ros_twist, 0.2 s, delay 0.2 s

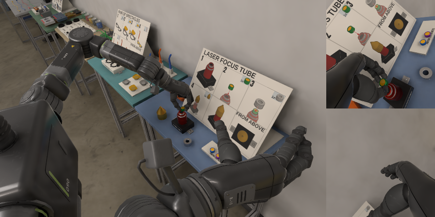R 468 -211 472, 59 79 -18, 80 -59 6, 96, tips 15 -12 123, 21 106 124, 4 106 125, -13 107 122, -28 104 102. L 480 268 123, 0 0 -100, -96 26 0, 12, tips 15 -33 124, 24 -60 126, 6 -60 125, -10 -43 56, -22 -42 51. Base. Camera 297 -415 756, 11 74 -66, 95 -27 -14

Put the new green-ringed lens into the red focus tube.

right_twist: {linear: {x: 0.000, y: 0.000, z: 0.000}, angular: {x: 0.00, y: 0.00, z: 0.00}}
right_gripper: {position: 0.096}
right_thumb: {thumb_x: 0.000, thumb_y: 0.000, thumb_z: 0.000}
right_index: {index_x: 0.000, index_y: 0.000, index_z: 0.000}
right_middle: {middle_x: 0.000, middle_y: 0.000, middle_z: 0.000}
right_ring: {ring_x: 0.000, ring_y: 0.000, ring_z: 0.000}
right_little: {little_x: 0.000, little_y: 0.000, little_z: 0.000}
left_twist: {linear: {x: -0.001, y: 0.002, z: -0.018}, angular: {x: 0.02, y: 0.01, z: -0.04}}
left_gripper: {position: 0.000}
left_thumb: {thumb_x: 0.000, thumb_y: 0.000, thumb_z: 0.000}
left_index: {index_x: 0.000, index_y: 0.000, index_z: 0.000}
left_middle: {middle_x: 0.000, middle_y: 0.000, middle_z: 0.000}
left_ring: {ring_x: 0.000, ring_y: 0.000, ring_z: 0.000}
left_little: {little_x: 0.000, little_y: 0.000, little_z: 0.000}
cmd_vel: {linear: {x: 0.000, y: 0.000}, angular: {z: 0.00}}
